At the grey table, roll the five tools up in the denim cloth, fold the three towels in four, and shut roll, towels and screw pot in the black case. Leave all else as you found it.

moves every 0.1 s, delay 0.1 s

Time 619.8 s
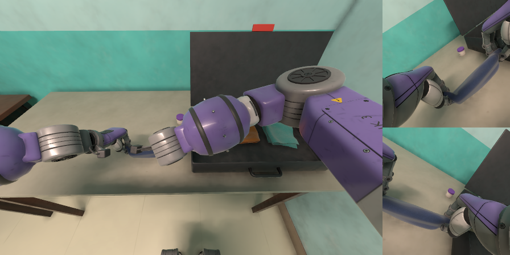C549 R484608314493600502509499600001t516540623i521558625m503555624r487552622e556538301 L439608314507600500487501401000t514462625i522450626m504449624r488453621e378534245 E500549

hold
hold
hold
hold
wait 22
R500489503499500500500e502490501 L500490502
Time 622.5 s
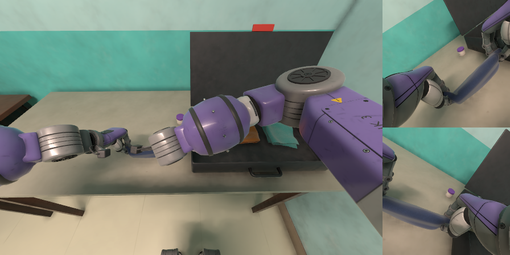C549 R484608314493600502509499600001t516540623i521557625m503555624r487552622e556538301 L440608314507600500487501401000t514462625i522450626m504449624r488453621e378534245 E500549

R501479506e505483501 L501480505499500500500
R502476507499500500500e506483500 L501476507498500500500
R502478506498499500500e507486500 L502477507
R502479507e507487500 L503479507499500500500
R503480507499500500500e507488499 L504480507499501500500
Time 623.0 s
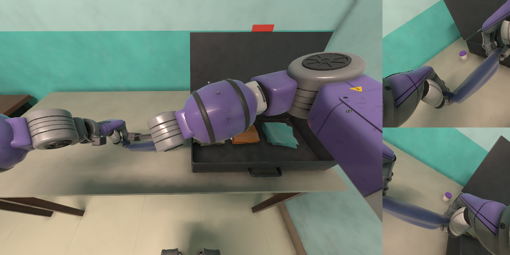C549 R484599317493600500508501600001t516540623i521557625m503555624r487552622e558532301 L440599317507600499487500401000t514462625i522450626m504449624r488453621e378532245 E500549

R504480508499500500500e507487498 L504480508498500500500
R506482508498500500500 L506482509
R512482509 L512482509498500500500
R518482510498500500500 L518482509
R524484510 L524484510499500500500
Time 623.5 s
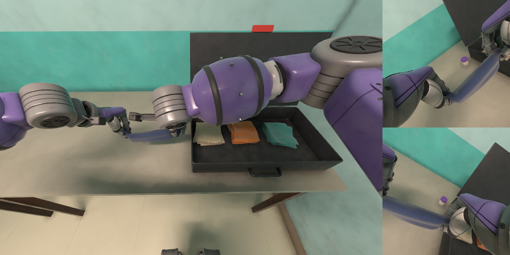C549 R488589322493600497508503600001t516540623i521557625m503555624r487552622e564526301 L444589321507600496487497401000t514462625i522450626m504449624r488453621e380529251 E500549

R527488509498500500500 L527488509498500500500
R529492507e527494491 L528492507
R530497505499500500500e529495490 L529497505499500500500e516494526
R533499504499500500500e531498487 L532499505
R535499504e534499484 L536499505
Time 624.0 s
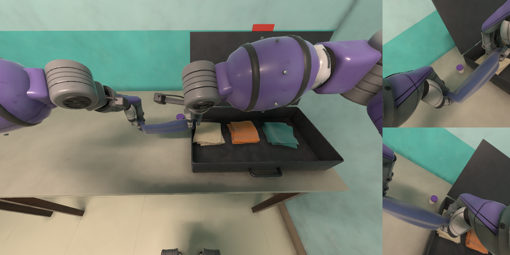C549 R502583325493600494508506599001t516540623i521557625m503555624r487552622e579522296 L458583325507599493487494401000t514462625i522450626m504449624r488453621e387525265 E500549

R538501504499500500500e533501482 L539501504499500500500
R540501504e534500479 L540500504
R541501504499500500500 L540500503
R541500503 L541500502
R540500502 L540501502499500500500
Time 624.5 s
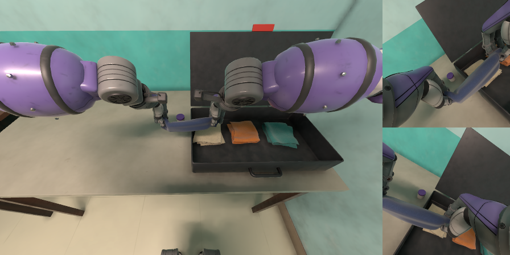C549 R523583328493600493508508599001t516540623i521557625m503555624r487552622e597522285 L479583328507599492487493401000t514462625i522450626m504449624r488453621e401524282 E500549

R540500502499500500500 L540501502e535497524
R538500502 L538500502e535497521
R536501502 L536500502e533499518
R532501501499500500500 L532501501499500499500e529500514
R529501501 L528501501
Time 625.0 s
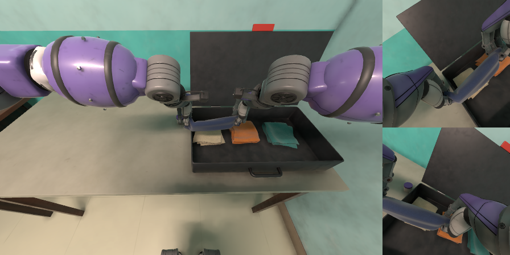C549 R544583329493599492508509599001t516540623i521557625m503555624r487552622e612524271 L500583328507599491487492401000t514462625i522450626m504449624r488453621e419523294 E500549

R524505500499500499500 L524504500
R522509499 L522508499499500500500
R520513498499500500500 L520514498
R518517498 L518518498
R516520497 L516520497
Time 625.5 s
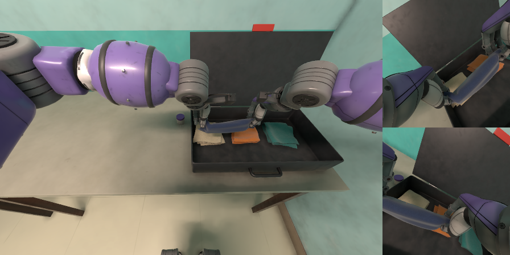C549 R558587328493599490508510599001t516540623i521557625m503555624r487552622e618527261 L513587328507599489487490401000t514462625i522450626m504449624r488453621e432526299 E500549

R514520497e505505490 L514520497499500500500
R509513497499500500500e502502495 L508513497
R503504499e501500498 L502504499
Re501499499
hold
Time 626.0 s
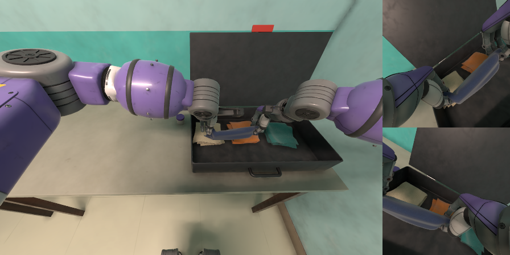C549 R563595327493599489508511599001t516540623i521558625m503555624r487552622e620530258 L519595327507599488487489402000t514462625i522450626m504449624r488453621e438531301 E500549

hold
hold
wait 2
R499499501
hold
hold
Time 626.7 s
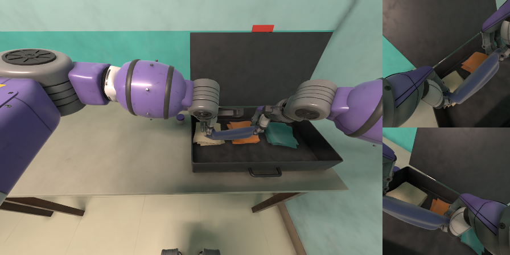C549 R563595328493599489508511599001t516540623i521557625m503555624r487552622e620529258 L519595327507599488487489402000t514462625i522450626m504449624r488453621e438531301 E500549

hold
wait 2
R500510497 L501510498
R501520495 L501520496
R502523495 L501523496
R501522496 L501522495e504509501
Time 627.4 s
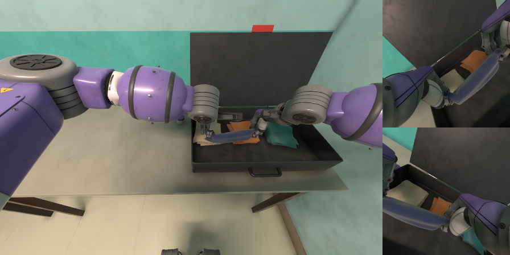C549 R563599327493599489508511599001t516540623i521558625m503555624r487552622e620531258 L519599326507599488487489402000t514462625i522450626m504449624r488453621e438533301 E500549

R500519496 L501520495e503508501
R501518495e499505501 L500518495
R501516495e500502500 L500516495
R500516494e500503500 L500515495
R499514494 L500514495
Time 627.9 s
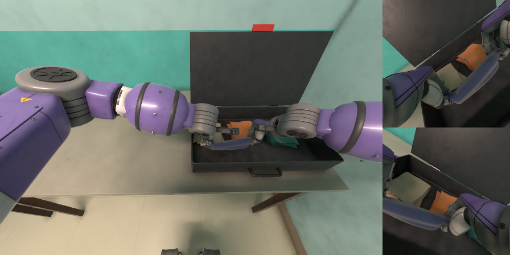C549 R564609324493599489508511599001t516540623i521557625m503555624r487552622e620533258 L519610324507599488487489402000t514462625i522450626m504449624r488453621e440538300 E500549

R500512494 L500512494
R500512494 L500512494
R500511494 L500511494
R500510496 L500510495
R500509496 L500509496
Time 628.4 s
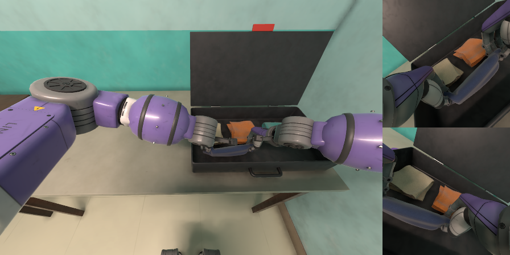C549 R564616321493599489508511599001t516540623i521558625m503555624r487552622e620536258 L519616321507599488487489401000t514462625i522450626m504449624r488453621e440543300 E500549

R500509497 L500510497
R500509497 L500509498
R500507498 L500507498
R500507498 L500507498
R500507498 L500507498
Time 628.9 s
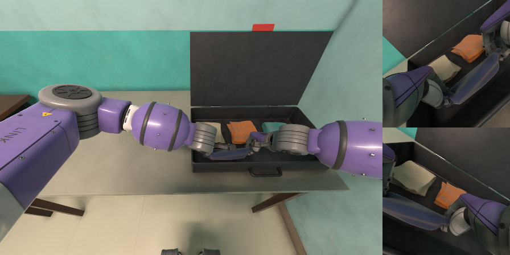C549 R564621319493599489508511599001t516540623i521557625m503555624r487552622e619538258 L519621319507599488487489402000t514462625i522450626m504449624r488453621e441546299 E500549

R500505499i499482492r500499500 L500506499
R500503500
hold
Ri495483493m501493497 L500501499
Rt503527486
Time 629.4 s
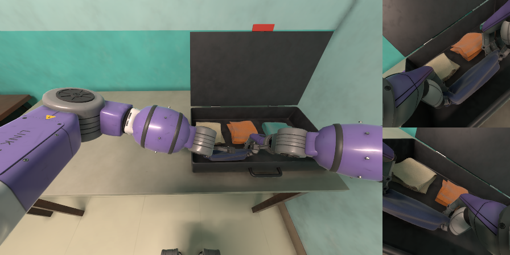C549 R564623319493599489508511599000t517543622i526556625m503552623r487551622e619539258 L519623319507599488487489401000t514462625i522450626m504449624r488453621e441548299 E500549

hold
Rt503527486i496482492r500499500
R500500500i496481492m501493497
hold
hold
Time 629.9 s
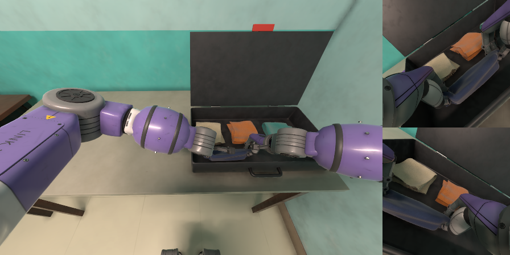C549 R564623319493599489508511599000t516543622i524557625m503552624r487550622e619539258 L519623318507599488487489401000t514462625i522450626m504449624r488453621e441548299 E500549

Rt504527486
hold
Rm502492497
Rt504528485i497480491
hold
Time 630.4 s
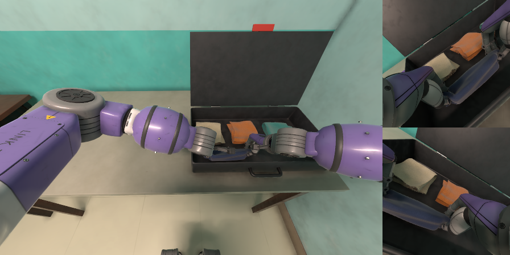C549 R564623319493599489508511599000t515543623i522558626m503552624r487550622e619539258 L519623318507599488487489402000t514462625i522450626m504449624r488453621e441548299 E500549

hold
hold
R500500500t503528485
Rt502519491i503483494m500498498r500504501 L500500501t504473488i498513494m500503498r499495501
R500499500t500499499i503497498m500508501r500511501 L500499501t502495496i499494500m500491500r500489501
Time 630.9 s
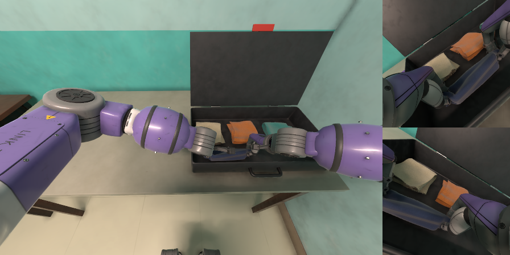C549 R564623319493599489508511599000t516543623i517559626m504551624r487550622e619539258 L519623318507599488487489402000t514462625i522450626m504449624r488453621e441548299 E500549

Rt498483501i503510499m500513500r500515500 Lt501513500i500483500m500482501r500479501
R500499500t498480501i502511499m500519501r500517500 L500499500t502517500i500482500m500483501r500484500
R500499500t498480501i502512500m500517501r500511499 L500499500t501518501i500484499m500486501r501492499
R500498500t500492501i501505501m500509501 L500498500t500508500i500493499m500495500r500494499
R500498500i500501501m500502501 L500498500t500502500i500497499
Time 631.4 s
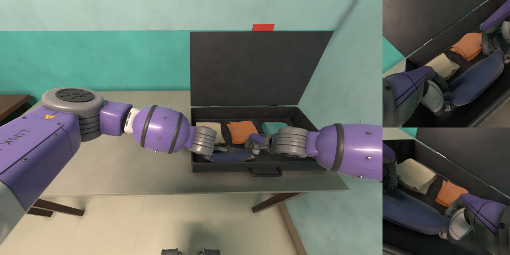C549 R564623319493599489508511599030t515524624i521570625m504569625r487569622e619539258 L519623318507599488487489402029t515475624i521431626m504431625r487433622e441548299 E500549

Rt500502500m500498500 Lt500499500i500500501m500501500
hold
Rt500501500m500499500 Lt500498500i500499500r500501500
Lt500493499i500502499m500501500r500505500
hold
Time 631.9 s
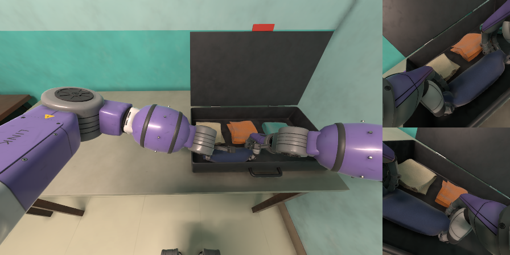C549 R564622319493599489508511599032t515523624i521571626m504570625r487571621e619539258 L519622318507599488487489402032t515477624i521429626m504430625r487429621e441548299 E500549

R499498500 L500498500t500496500e501495501
R499495500 L500495500
R500491501 L500491500t500501500r500501500
R500488501 L500489501t500501500m500501500
R500486501 L500486501r500501500
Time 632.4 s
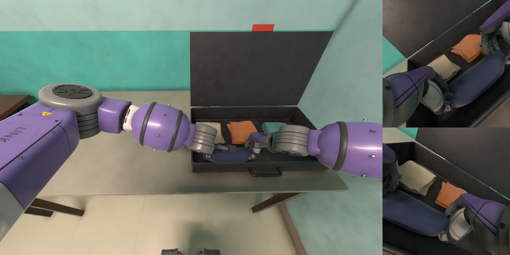C549 R564620319493599489508511599032t515523624i521571626m504571625r487571621e620538257 L519620318507599488487489401026t515471624i521430625m504430625r487434621e441546299 E500549

R501484501 L500483501t500505500i500499500m500499500r500495500
R500481502 L500481502
R500478503 L500479503r500495500e498485502
R500474505e502488498 L500474505e498481502
R500470505 L500470505e497481501
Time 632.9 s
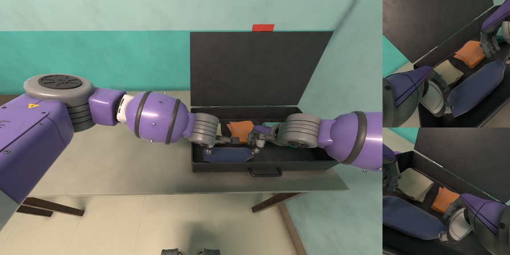C549 R564611320493599489508511599032t515523624i521571626m504570625r487571621e621535255 L519611319507599488487489401031t515476624i521430625m504430625r487430621e439540300 E500549

R500466506 L500466506e497479501
R500462507 L500462507e496477500
R500470506 L500469506e497482500
R500486503 L500485503
hold
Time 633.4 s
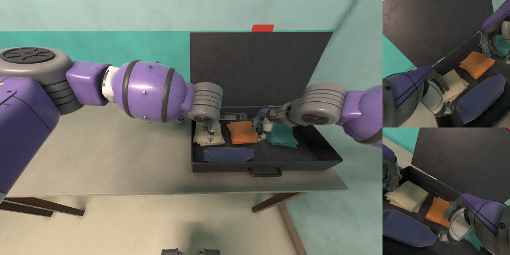C549 R564593323493599490508511599032t515523624i521571626m504570625r487571621e622529254 L519593323507599488487489401032t515476624i521429625m504430625r487429621e438529301 E500549

hold
hold
R485495506501499500500t500495500i500505500m500505500r500505500 L482497503501500501500
R470490511501497500500t500489500i500510500m500511500r500511500 L463493506
R464490513501497499500t500484500i500515500m500515500r500514501 L455491507501501501500e460491487
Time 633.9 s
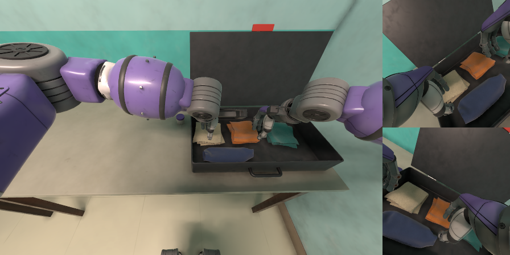C549 R561591324493599490508511599034t515523624i521572626m504571625r487572621e620528257 L516592323506599489487489401032t515476624i521429625m504430625r487429621e434528300 E500549

R464491514502497499500t500486500i500513500m500513500r500513500 L455492506502501502500e461490485
R466493515502497499500 L457493505502500502500e463492483
R467495516501497500500 L459494504501500502500
R466495517501497500500t500499500 L458494503501500502500
R466497517502497499500e473495528 L457496502501500502500
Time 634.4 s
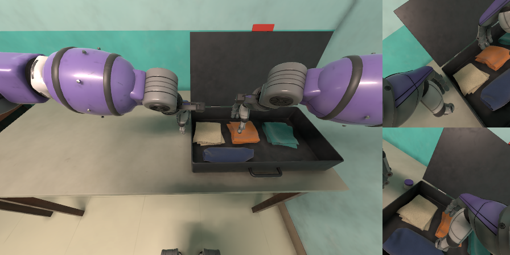C549 R542587332495600492502508600068t515505625i521588626m504588625r487588621e610526273 L493588326504600492486492401032t515476624i521429625m504430625r487429621e414524291 E500549

R467498517502497499500 L459497502501500502500
R467498518502496500500 L460498501502500502500
R466499519501496500500 L459499501502500502500e472499473
R465499521502497500500 L458499500501500502500e473498471
R462501523502497499500 L456500498501501501500e472502466
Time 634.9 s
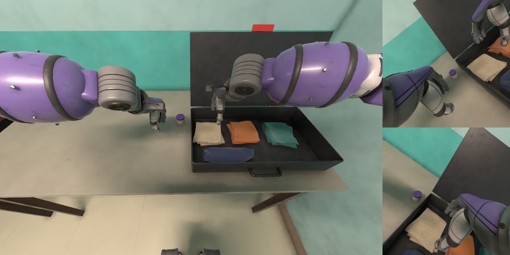C549 R524586342496600494495506600068t515505625i521588626m504588625r487589621e595525287 L470586327500600495486495401032t515476624i521429625m504430625r487429621e396524278 E500549

R460504526502497499500 L454502497501501500500e472505462
R457506529502496500500 L452504495501501500500e474506459
R457508531503496500500 L452505494501501500500
R459509532503497499500 L453505493502501500500
R462512530503497499500e453510511 L456505493
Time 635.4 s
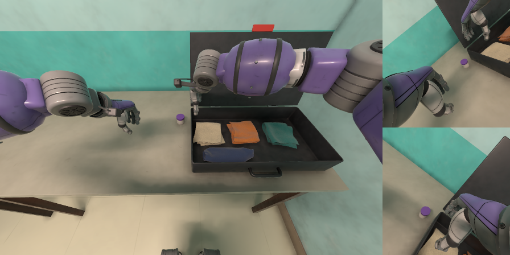C549 R502588357498600496489503599068t515505625i521588626m504588625r487589621e572527299 L445588326500600497484497401032t515476624i521429625m504430625r487429621e382527257 E500549

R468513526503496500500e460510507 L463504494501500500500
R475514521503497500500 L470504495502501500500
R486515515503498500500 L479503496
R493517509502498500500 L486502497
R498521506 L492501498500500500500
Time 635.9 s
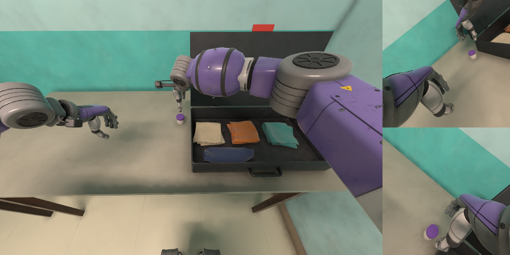C549 R487595369499600500483500599068t515505625i521588626m504588625r487589621e552533302 L427590322500600500483500401032t515476624i521429625m504430625r487429621e376530240 E500549

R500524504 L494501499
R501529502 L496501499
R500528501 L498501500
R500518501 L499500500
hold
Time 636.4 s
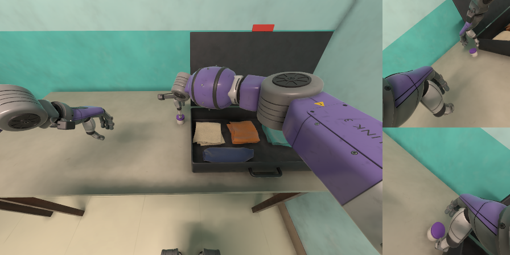C549 R486609371499600500482499598068t515505625i521588626m504588625r487589621e548542301 L423590322500600500483500401032t515476624i521429625m504430625r487429621e376530237 E500549

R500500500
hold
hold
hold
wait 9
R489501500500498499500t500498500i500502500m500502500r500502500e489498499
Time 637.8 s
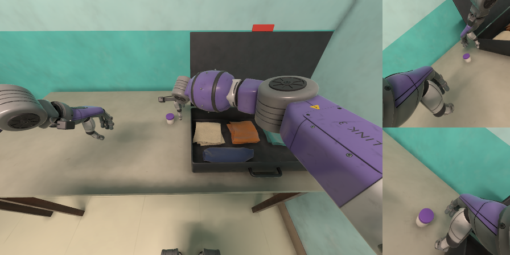C549 R486610371499600501483499598068t515505625i521588626m504588625r487589621e548543301 L423590322500600500483500401032t515476624i521429625m504430625r487429621e376530237 E500549

R478501500500496499500e478500499
R474501500500495500500
R478503500500495500500
R481506500500496500500e480512494
R483509500e480516493
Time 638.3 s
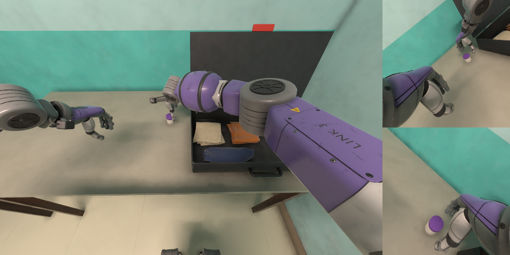C549 R475611371500600500475500597072t515503625i521590626m504590625r487590621e539544300 L423590322500600500483500401032t515476624i521429625m504430625r487429621e376530237 E500549

R490507500500499500500 L500501500
hold
hold
hold
R500506500
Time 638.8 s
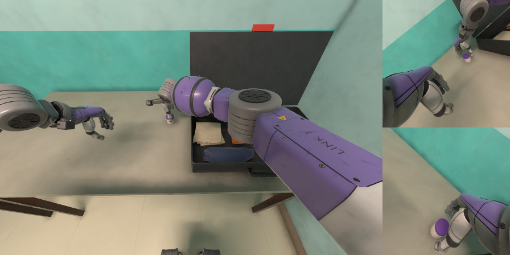C549 R472614371500600500474500596072t515503625i521590626m504590625r487591621e533548298 L423590322500600500483500401032t515476624i521429625m504430625r487429621e376530237 E500549

R500512500
R500514500
R500514501e494513495
R500514500e493513494
R501514500e493509495
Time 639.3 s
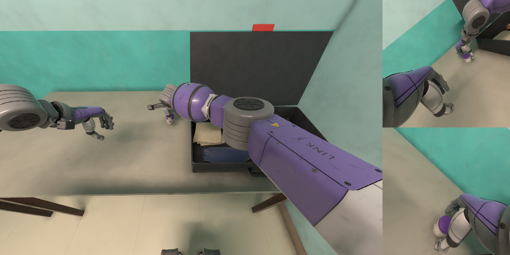C549 R472620371500600500474500596072t515503625i521590626m504590625r487591621e531552297 L423590322500600500483500401032t515476624i521429625m504430625r487429621e376530237 E500549

R500508501e495504497
R500504500
hold
hold
Rt500502500m500497500r500497500
Rt500508500i500494500m500492500r500491500
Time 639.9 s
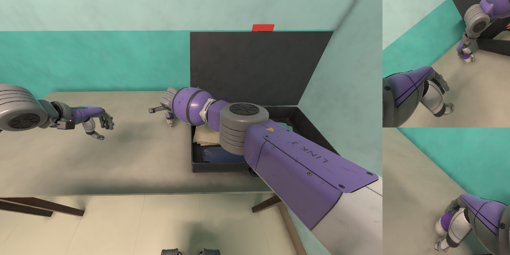C549 R472623371500600500474500596072t515503625i521590626m504590625r487590621e529554295 L423590322500600500483500401032t515476624i521429625m504430625r487429621e376530237 E500549

Rt500511500i500490500m500488500r500488500
Rt500511500i500490500m500488500r500488500
Rt500510500i500490500m500488500r500488500
Rt500509500i500488500m500493500r500493500
Rt500509500i500494500m500495500r500495500
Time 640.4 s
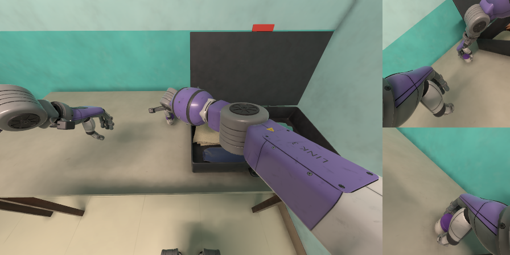C549 R472623371500600500474500596043t515518625i521577626m504573626r487573621e529554295 L423590322500600500483500401032t515476624i521429625m504430625r487429621e376530237 E500549

Rt500498500i500493500m500499500r500497500
Rt501505499i500496499m500496499r500495500
Rt501513497i499492498m500494498
Rt502521495i499491497m500494498
hold
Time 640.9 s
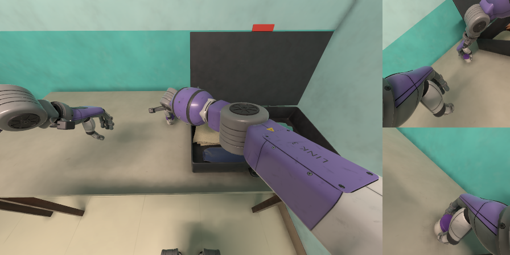C549 R472623371500600500474500596036t515520624i521571626m504571625r487567621e529554295 L423590322500600500483500401032t515476624i521429625m504430625r487429621e376530237 E500549

Rt501520495i500488497m501492498r500497500
Ri500487497m501491498
hold
hold
R500492499
